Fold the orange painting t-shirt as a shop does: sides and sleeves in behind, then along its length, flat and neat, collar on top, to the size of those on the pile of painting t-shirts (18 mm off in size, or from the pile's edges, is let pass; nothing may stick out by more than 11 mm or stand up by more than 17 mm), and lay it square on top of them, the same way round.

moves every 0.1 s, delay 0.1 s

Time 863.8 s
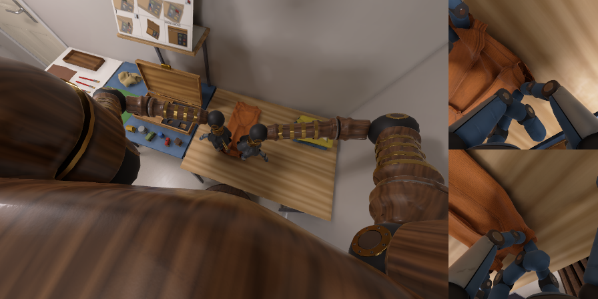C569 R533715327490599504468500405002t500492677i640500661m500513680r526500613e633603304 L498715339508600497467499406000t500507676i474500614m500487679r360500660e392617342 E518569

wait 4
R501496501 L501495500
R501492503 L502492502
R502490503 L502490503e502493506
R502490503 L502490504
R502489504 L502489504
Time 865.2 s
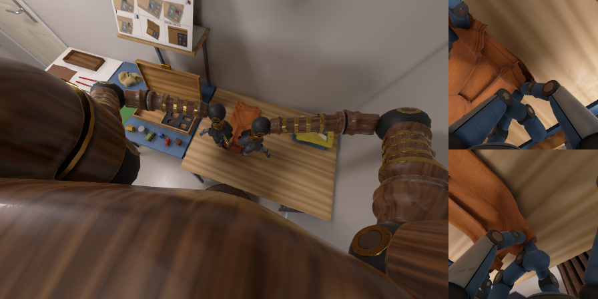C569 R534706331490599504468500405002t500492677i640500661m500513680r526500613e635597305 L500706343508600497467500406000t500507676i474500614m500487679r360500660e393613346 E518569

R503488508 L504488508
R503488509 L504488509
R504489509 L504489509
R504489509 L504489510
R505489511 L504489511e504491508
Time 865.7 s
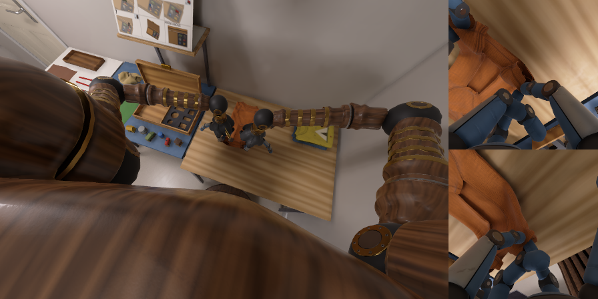C569 R536700337490599504468500405002t500492677i640500661m500513680r526500613e636592306 L502700348508600497467499406000t500507676i474500614m500487679r360500660e394610348 E518569

R505489512 L504489511
R505489512 L505489512
R505488513 L506488514
R506489515 L506489515
R507490516 L506490516
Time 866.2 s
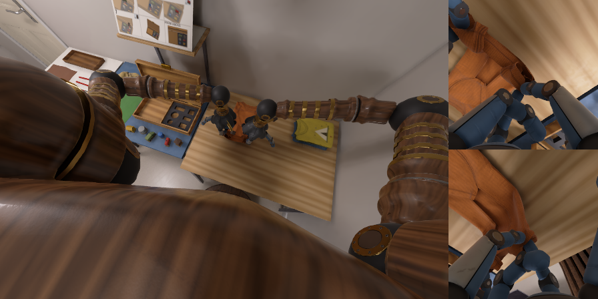C569 R538694344490599504468500405002t500492677i640500661m500513680r526500613e637587307 L504694356508600497467499406000t500507676i474500614m500487679r360500660e396606352 E518569

R506491516 L506491516
R506492516 L506492517e508493508
R507494516 L507494517e509494508
R507495517 L507496517e509496507
R507497518 L506497517e509497506
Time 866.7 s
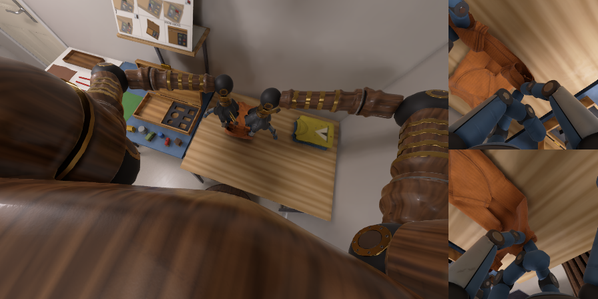C569 R542690353490599503468500405002t500492677i640500661m500513680r526500613e637584308 L508690366508600496467499406000t500507676i474500614m500487679r360500660e400602355 E518569

R507497518 L506497518e510497506
R507498518 L507498518e512497507
R507498519 L507498518
R507498518 L507498519
R507498517e493499506 L506499518
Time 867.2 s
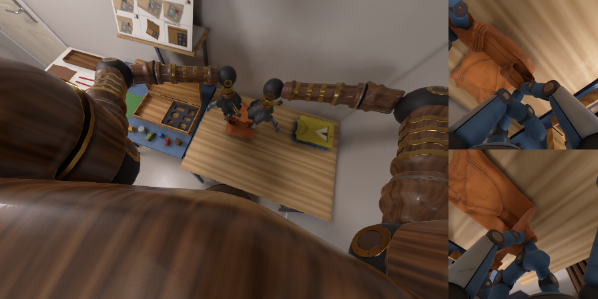C569 R545689364490599503468500405002t500492677i640500661m500513680r526500613e635582310 L511689376508600496467499406000t500507676i474500614m500487679r360500660e405600359 E518569

R506500517e493499506 L506500517
R506502517e493500506 L507501517
R506504517e493504505 L507504517
R507505517 L506506517
R506506516 L506506516
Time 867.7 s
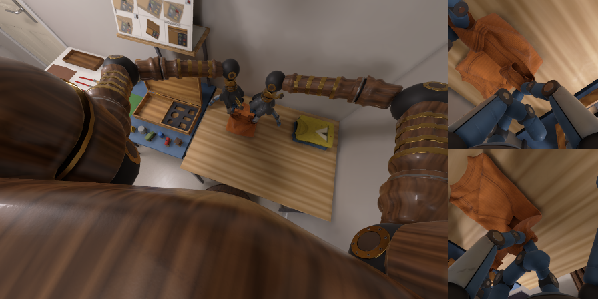C569 R549689374490599503468500405002t500492677i640500661m500513680r526500613e633582312 L514690386508600496467499406000t500507676i474500614m500487679r360500660e410600361 E518569

R506507515 L506507515
R505507514 L506507514
R505507514 L505507514e514501504
R505507513 L504508513e513500504
R505508512 L504508512
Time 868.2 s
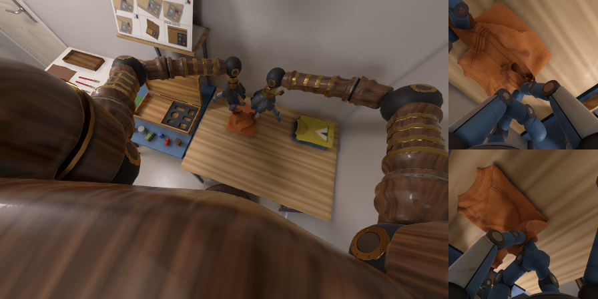C569 R552694383490599503468500405002t500492677i640500661m500513680r526500613e629585314 L517694395508600496467499406000t500507676i474500614m500487679r360500660e416601363 E518569

R505508511 L505508511
R504508510 L504507510
R504508509 L504508509
R504509509 L504509508
R503509508 L503509508
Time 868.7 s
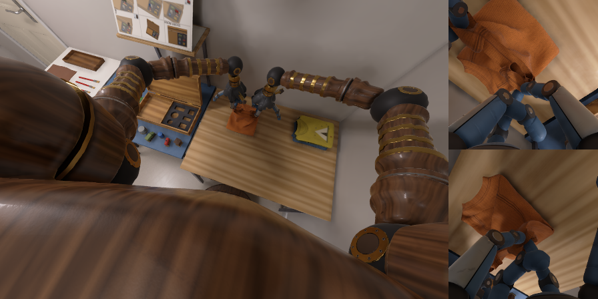C569 R554699390490599503468500405002t500492677i640500661m500513680r526500613e625589315 L520699402508600496467499406000t500507676i474500614m500487679r360500660e421603363 E518569

R503508507e490504506 L503509507
R503508506 L503508507
R503508506 L502508506
R502508506 L502508505
R502508505 L503507504
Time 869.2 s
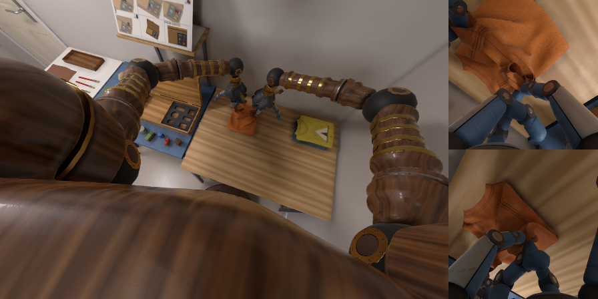C569 R556704395490599503468500405002t500492677i640500661m500513680r526500613e622591317 L521705407508600496467499406000t500507676i474500614m500487679r360500660e426605363 E518569

R502507504 L502507504e511501502
R502506503 L502506504
R501503501 L501503502
R501501500
hold
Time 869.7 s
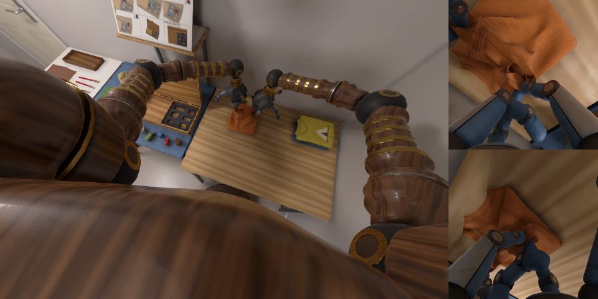C569 R557708397490599503468500405002t500492677i640500661m500513680r526500613e619594317 L522709409508600496467499406000t500507676i474500614m500487679r360500660e429606364 E518569

hold
L500499499
hold
R500498498
hold
hold
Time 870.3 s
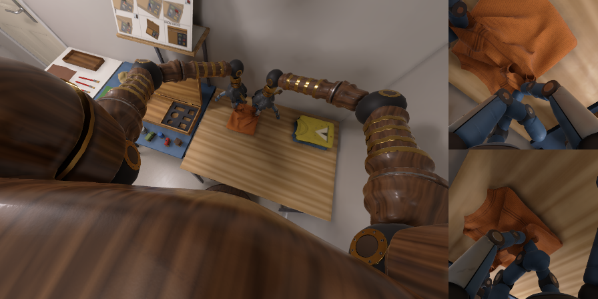C569 R557708397490599504468500405002t500492677i640500661m500513680r526500613e619594317 L522709409508600497467499406000t500507676i474500614m500487679r360500660e429606364 E518569

R501499499
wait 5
R501500500 L501500501
R502502502 L501502503
R502503504 L502503504
R502504505 L503504505
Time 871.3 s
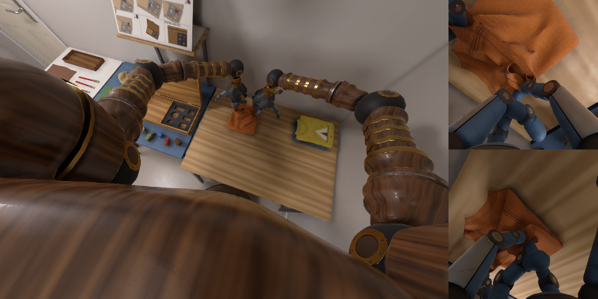C569 R557709398490599504468500405002t500492677i640500661m500513680r526500613e619594317 L522709411508600497467499406000t500507676i474500614m500487679r360500660e430607364 E518569

R502504506 L503504505
R502505506 L502505506
R503505506 L502505506
R503506505 L502506506
R502507505 L502507506
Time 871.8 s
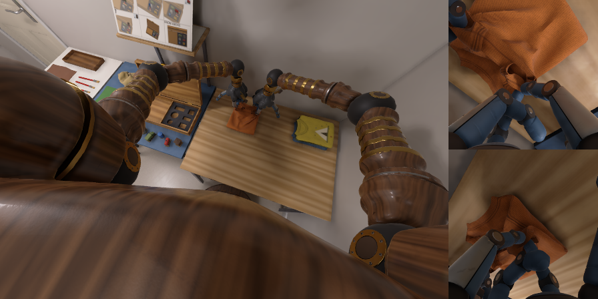C569 R559712402490599503468500405002t500492677i640500661m500513680r526500613e615597318 L524713414508600496467499406000t500507676i474500614m500487679r360500660e434608364 E518569

R502507505 L502507505
R503507505 L502507504
R503506504 L502507504
R502506503 L501506503
R502506503 L501505503
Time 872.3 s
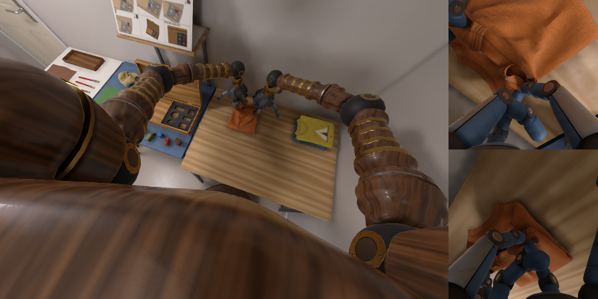C569 R560716405490599503468500405002t500492677i640500661m500513680r526500613e611600319 L525717418508600496467499406000t500507676i474500614m500487679r360500660e438610363 E518569

R501505502 L501504503
R501504501e489502505 L501504502
Re492500504
hold
hold
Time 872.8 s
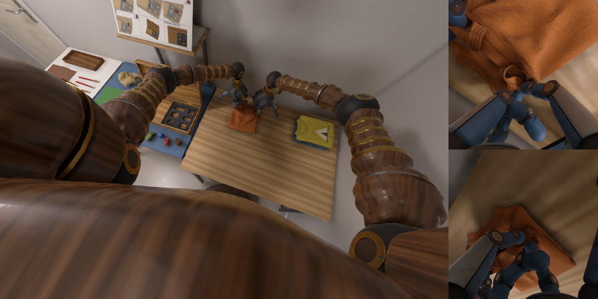C569 R560719407490599504468500405002t500492677i640500661m500513680r526500613e608601320 L525720419508600496467499406000t500507676i474500614m500487679r360500660e441611363 E518569

hold
hold
R500499499
hold
L500498498
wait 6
L500499499
hold
hold
hold
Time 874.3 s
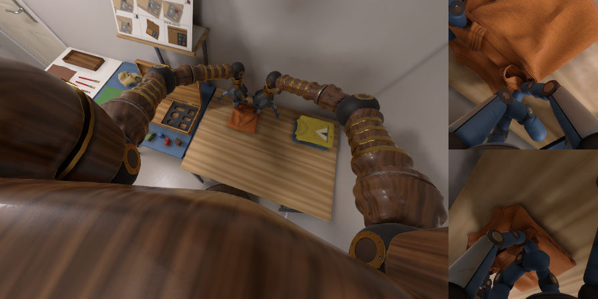C569 R560719407490599504468500405002t500492677i640500661m500513680r526500613e609601320 L525720419508600497467499406000t500507676i474500614m500487679r360500660e441611363 E518569

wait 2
Lt500506501m500495500
Lt500510502
Lm500495500
Lt500507501m500495500
Lt500502499m500495500
Lt500500498m500495500
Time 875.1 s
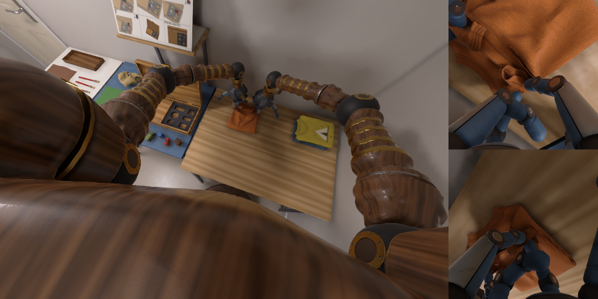C569 R560719407490599504468500405002t500492677i640500661m500513680r526500613e609601320 L525720419508600497467499406016t500517678i474500614m500482679r360500660e441611363 E518569

Lm500495500
Lm500495500
Lm500495500
Lm500495500
Lm500494500
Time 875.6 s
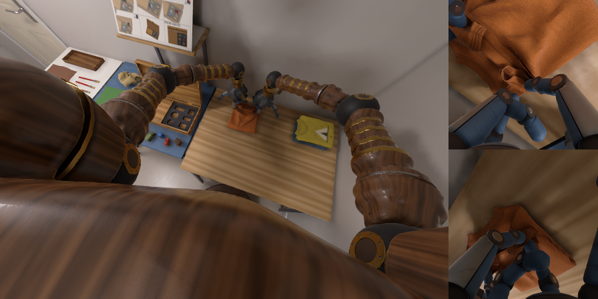C569 R560719407490599504468500405002t500492677i640500661m500513680r526500613e609601320 L525720419508600497467500406022t500516676i474500614m500474678r360500660e441611363 E518569

Lm500494500
hold
Rt500490502m500505500
hold
Rt500490502
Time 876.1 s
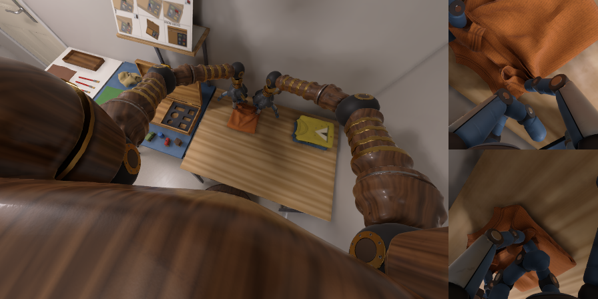C569 R560719407490599504468500405007t500487678i640500661m500514679r526500613e609601320 L525720419508600497467500406029t500516676i474500614m500468678r360500660e441611363 E518569

Rt500490502m500504500
Rt500490501
Rt500490501
Rt500490501
Rt500493500
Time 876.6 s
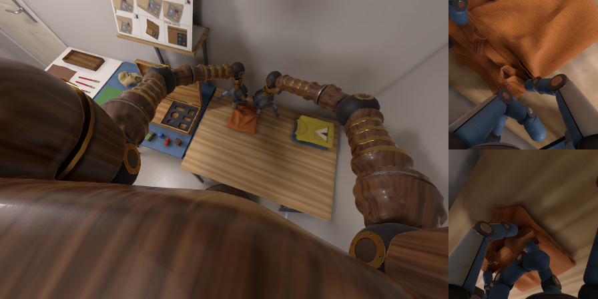C569 R560719407490599504468500405028t500471681i640500661m500519679r526500613e609601320 L525720419508600497467499406029t500516676i474500614m500468678r360500660e441611363 E518569

Rt500497499
Rt500501498
Rt500503497
Rt500503497
Rt500499500
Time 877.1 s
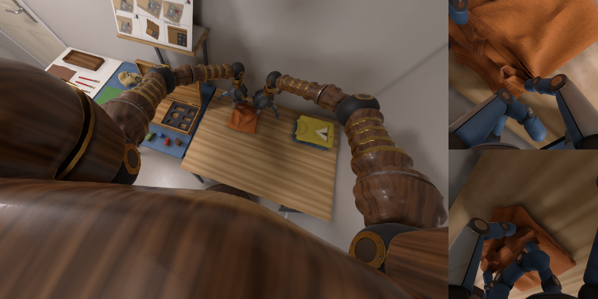C569 R560719407490599504468500405031t500469678i640500661m500519679r526500613e609601320 L525720419508600497467499406029t500516676i474500614m500468678r360500660e441611363 E518569

hold
R501496499 L500496499
R501493500 L501493500
R501490500t500502499 L501490501e505494503
R500490500 L501489500e505493504
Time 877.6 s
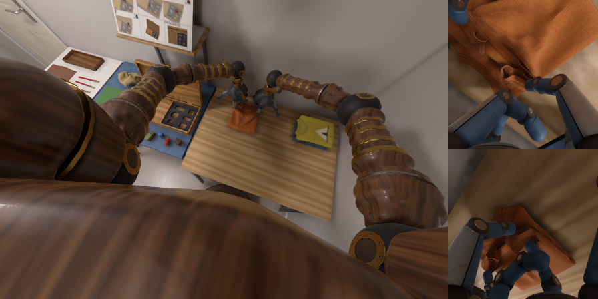C569 R560717407490599504468500405032t500468679i640500661m500519679r526500613e609600320 L525718419508600497467499406029t500516676i474500614m500468678r360500660e440611363 E518569

R500489500t500501500 L500489499
R500489499t500499501 L500489498
R500488497 L500488497
R499487494 L499487495
R498488490t500501499 L497488491
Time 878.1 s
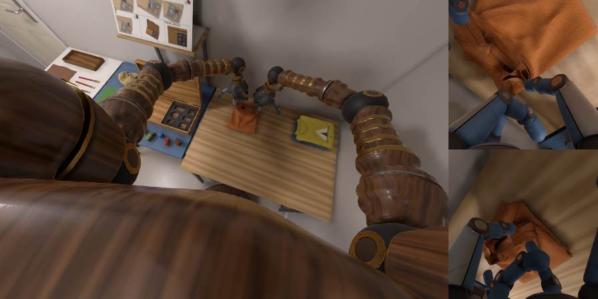C569 R560711407490599504468501405032t500468679i640500661m500519679r526500613e612597320 L525712419508600497467500406029t500516676i474500614m500468678r360500660e438607364 E518569

R496489488t500502498 L496489489
R496491487t500501499 L496492487
R497495487 L496494487
R496498487t500498501 L497497487e496499500
R496499488t500499501e501499500 L497499488
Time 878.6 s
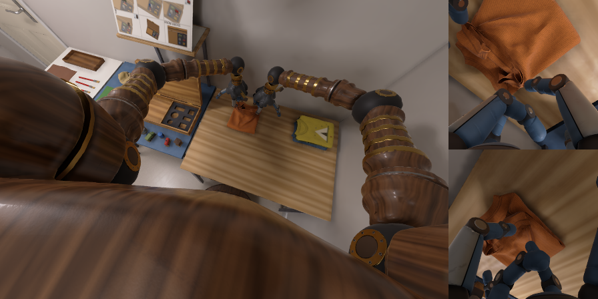C569 R559707401491599504468501405031t500469678i640500661m500519679r526500613e617595318 L523708413508600497467500406029t500516676i474500614m500468678r360500660e432606364 E518569

R497500488t500501500 L496500488
R497500488t500502499 L496500487
R497500488 L497501488
R497500489 L497501489
R497501490t500499500 L497501490
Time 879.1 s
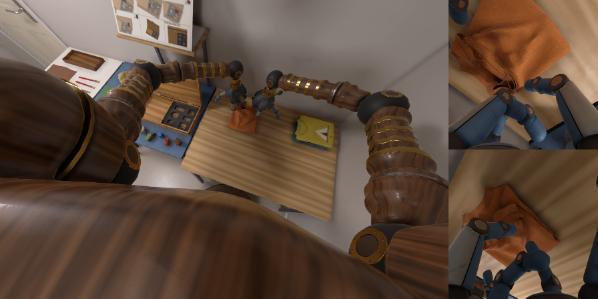C569 R557708395490599504468501405030t500470677i640500661m500519679r526500613e621594317 L521709407508600497467500406029t500516676i474500614m500468678r360500660e427607363 E518569

R498501492t500499500 L498500492
R499500494t500501500 L498500495
hold
Rt500501499
hold
hold
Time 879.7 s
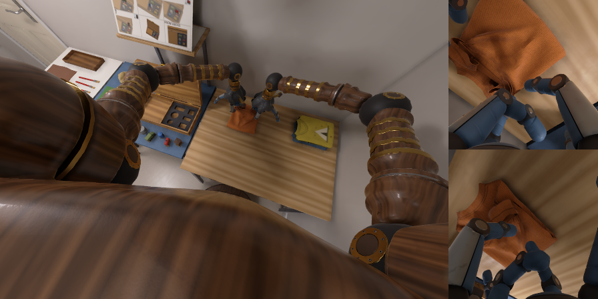C569 R556708393490599504468500405029t500471677i640500661m500519679r526500613e622594315 L520709405508600497467500406029t500516676i474500614m500468678r360500660e425608362 E518569

R500499497 L501499497 B501500499
R501499495 L502499494 B503502499
R503499492 L503499491 B506504500
R504500490 L503499490 B509506500
R503500488 L503500489 B510507500
R504500487e506497497 L504500488e503500501 B511508500
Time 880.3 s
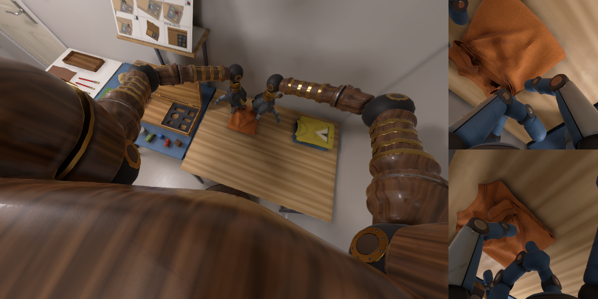C569 R557708390490599504468501405029t500471676i640500661m500519679r526500613e624594315 L521709402508600497467500406029t500516676i474500614m500468678r360500660e425608363 E518569

R504499486 L504499486e503500501 B511508500
R504498486 L504498486e502501500 B511508500
R504499486 L504499486 B510508500
R503499488 L503499488 B508506499
R503499492 L502499491 B506505499
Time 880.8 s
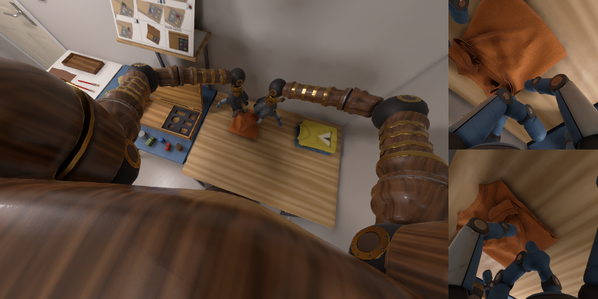C569 R559708383490599504468501405029t500471676i640500661m500519679r526500613e629592311 L524709395508600497467500406029t500516676i474500614m500468678r360500660e424608362 E518569

R502499494 L502499494 B504503500
R501499496
L501499498
hold
hold
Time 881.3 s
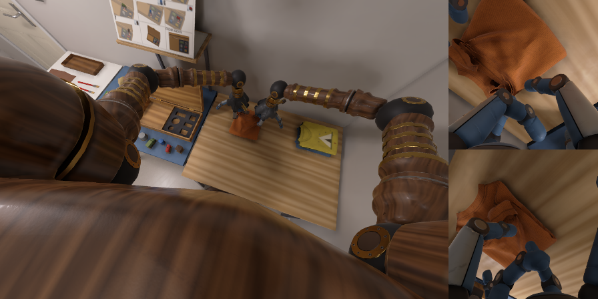C569 R560708380490599504468500405029t500471676i640500661m500519679r526500613e631592309 L524709393508600497467500406029t500516676i474500614m500468678r360500660e424609361 E518569

hold
hold
R498502497500500501500 L499500497500500499500
R497504495501500502500 L499502494500500497500
R496505494501500502500 L499504492499500497500
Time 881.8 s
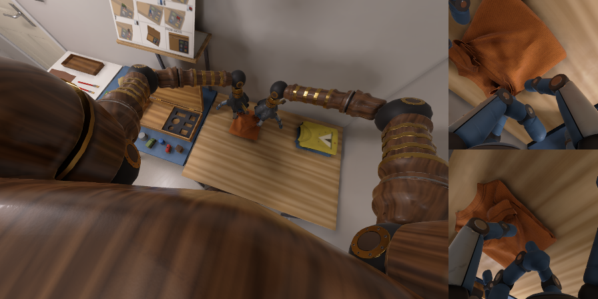C569 R559709380489599504468500405029t500471676i640500661m500519679r526500613e631593309 L524709392509600497467500406029t500516676i474500614m500468678r360500660e424609361 E518569

R495505494501500503500 L500505491499500497500
R495506494501500503500 L500506493499499496500
R495508495501500503500 L500507494499499496500
R495509496501500503500 L500509495499500497500
R497509497501501502500 L500510496499500498500
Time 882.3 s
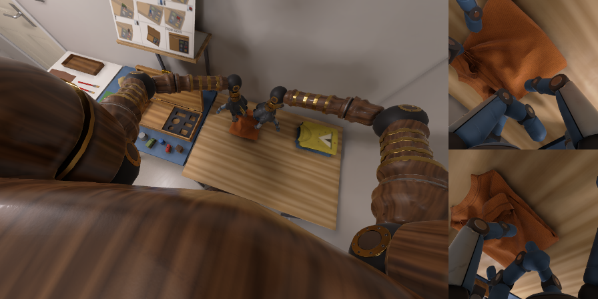C569 R556713378484599505468500405029t500471676i640500661m500519679r526500613e632597307 L525713389516599495468500405029t500516676i474500614m500468678r360500660e419614358 E518569

R498509498501501502500 L501509497499500498500
R498510499501500502500 L501509497500500498500
R498509499 L501509497500500498500
R499508499 L501508498
R499507499501500501500 L500507499e506501501
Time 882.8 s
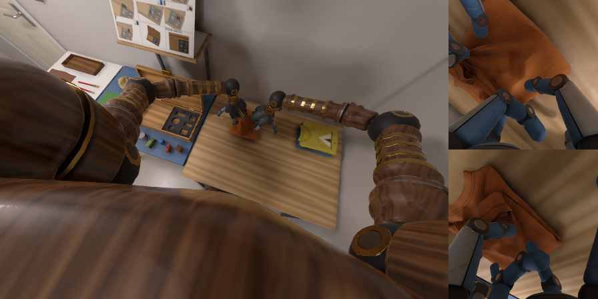C569 R555719378481598507467500406029t500471676i640500661m500519679r526500613e632602305 L525719388519598493468500405029t500516676i474500614m500468678r360500660e419618355 E518569

R499506499 L500506499
hold
L501500498
R500499499
L500499499
hold
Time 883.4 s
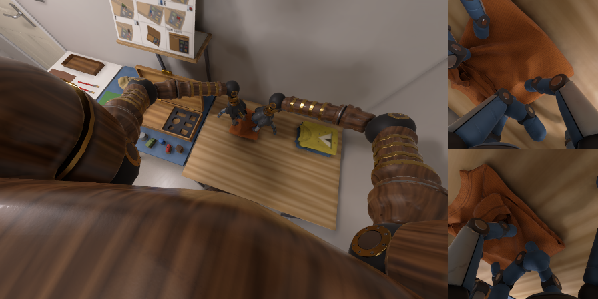C569 R554721378480598507467500406029t500471676i640500661m500519679r526500613e631604304 L525721388519598493468500405029t500516676i474500614m500468678r360500660e420619355 E518569

hold
hold
R499499499 L499499499
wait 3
R501500501 L501500502
R502500504 L502501504
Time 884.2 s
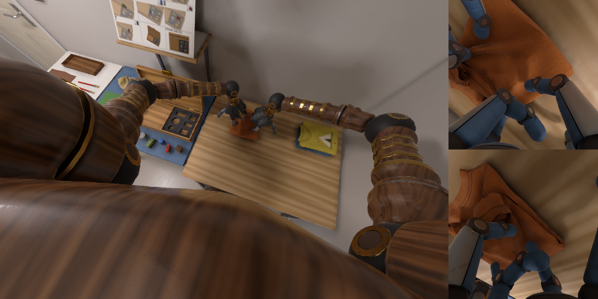C569 R554721378480598507467500406029t500471676i640500661m500519679r526500613e631604304 L525721388519598494468500405029t500516676i474500614m500468678r360500660e419618355 E518569

R502500505 L502501505
R502501505e494499506 L502501506
R502501506 L502500506
R502500507 L502500506
R502500507500500500500 L502500507
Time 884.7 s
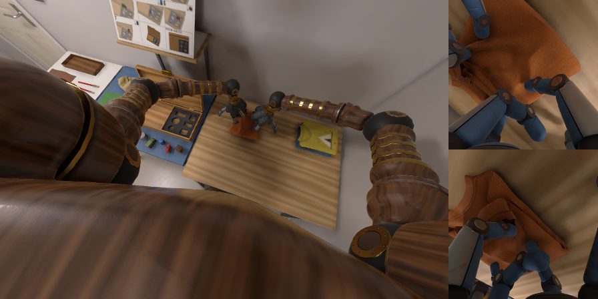C569 R555722381480598507467500406029t500471676i640500661m500519679r526500613e629603306 L526722391519598493467500405029t500516676i474500614m500468678r360500660e422619356 E518569

R503499507 L503499507
R503499508 L503499508
R503499508 L503499508
R503499508 L503499508
R503499509 L504499509
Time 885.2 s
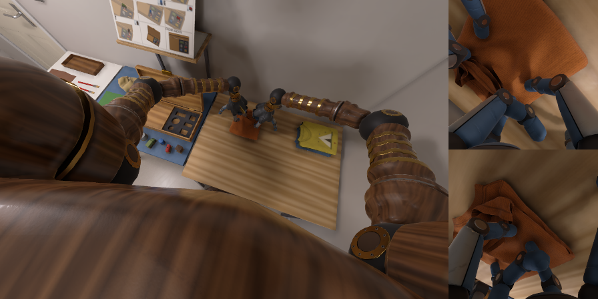C569 R557722386480598507467500406029t500471676i640500661m500519679r526500613e627604307 L528722396519598493468500405029t500516676i474500614m500468678r360500660e425618357 E518569

R504499509 L503499509
R503499509 L503499509e512496505
R503499509 L503499509
R503499509 L503499510
R504499509 L503499510
